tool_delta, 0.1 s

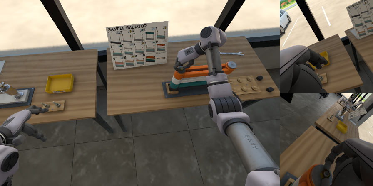R 233 631 457, 1 100 1, -100 1 -8, 5, tips 15 32 109, 22 61 110, 5 43 74, -11 40 66, -27 37 59. L -382 538 123, 19 98 6, 30 0 -95, 96, tips 15 12 123, 26 -105 124, 5 -106 125, -16 -106 122, -40 -102 103. Base. Head -17 64. Camera 874, 0 90 44, 100 0 0

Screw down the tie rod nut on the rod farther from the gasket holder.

R501499501500500549495t501504497i499493497m500500497r500500497l500500498 L500500500 B500500500 E500500
